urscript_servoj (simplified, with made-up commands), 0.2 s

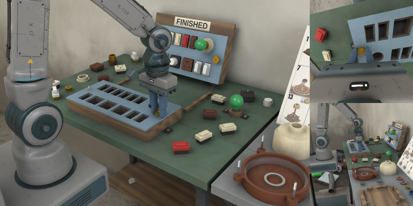R joints 9 5 -19 130 2 45 156, 365 -154 60, 0 0 -100, 9 100 0, 23. Torso joints 398. Camera -325 -735 565, 67 58 -47, 64 -77 -4
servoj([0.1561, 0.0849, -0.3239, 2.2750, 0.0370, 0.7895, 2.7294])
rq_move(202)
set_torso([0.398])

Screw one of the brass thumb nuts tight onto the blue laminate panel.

servoj([0.1541, 0.0843, -0.3266, 2.2757, 0.0377, 0.7891, 2.7602])
rq_move(226)
